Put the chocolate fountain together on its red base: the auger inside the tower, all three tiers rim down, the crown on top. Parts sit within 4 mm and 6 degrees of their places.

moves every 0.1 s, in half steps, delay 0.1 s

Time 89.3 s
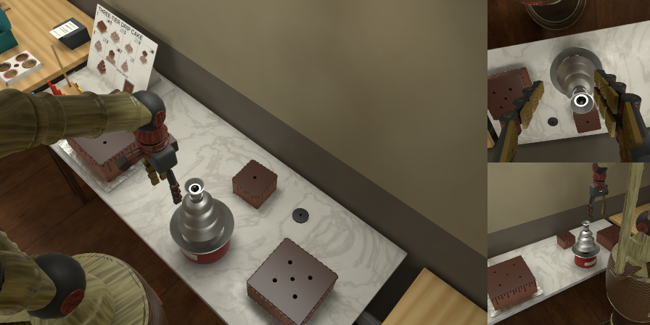C553 R451725396500600500437500578072e402599322

hold
hold
hold
R500498496
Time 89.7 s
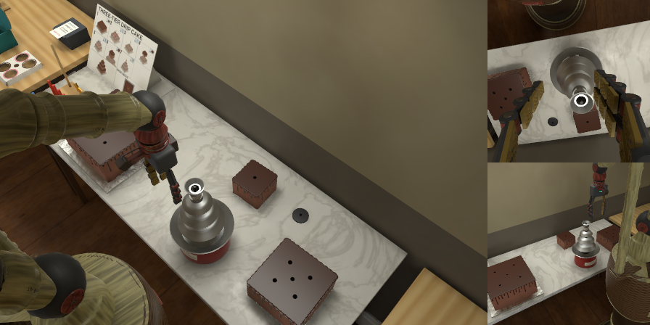C553 R451725396500600500437500578072e402599322

hold
hold
hold
hold
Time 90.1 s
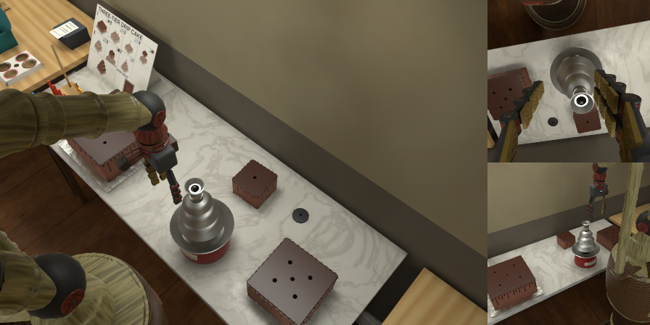C553 R451725396500600500437500578072e402599322

done
